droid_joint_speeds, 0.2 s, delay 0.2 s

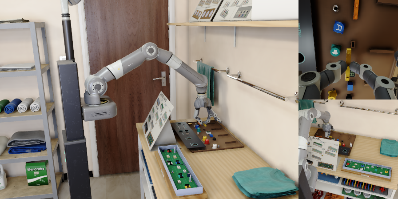R joints -2 57 -13 73 0 55 -19, 752 -75 76, 8 -1 -100, 98 -18 8, 3, tips 0 -14 175, 30 100 174, 0 12 178, -30 105 172. Torso joints 822. Base. Camera -190 -1717 738, 31 92 -26, 94 -33 -4

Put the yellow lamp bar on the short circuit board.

[0.36, -0.24, 0.00, 0.46, 0.11, -0.24, -0.41, 1.00, 0.000, 0.000, 0.000, 0.000, 0.000, 0.000, 0.000, 0.000, 0.000, 0.000, 0.000, 0.000, 0.003, 0.000, 0.000, 0.00]
